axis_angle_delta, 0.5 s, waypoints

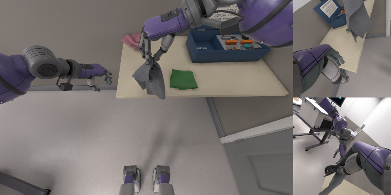R 426 -10 1054, 0 24 -97, 0 97 24, 0, tips 16 36 126, 23 51 126, 4 52 127, -12 47 121. L 451 195 883, 0 0 -100, -71 70 0, 41, tips 15 -19 124, 21 -75 126, 4 -75 125, -12 -75 122. Base. Head 0 60. Camera 155 0 1290, 50 0 -87, 0 -100 0

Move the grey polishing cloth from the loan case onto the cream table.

right position: 0.8 -1.4 -16.6; rotation: -1.00 0.03 -0.03 11.4; gripper: 0.0; thumb: 0.1 2.3 -0.8; index: -0.3 -1.3 -0.5; middle: 0.0 -0.8 -0.4; ring: 0.0 0.0 0.0
left gripper: 4.1; thumb: 0.0 0.0 0.0; index: 0.0 0.0 0.0; middle: 0.0 0.0 0.0
base: 0.0 0.0 0.0
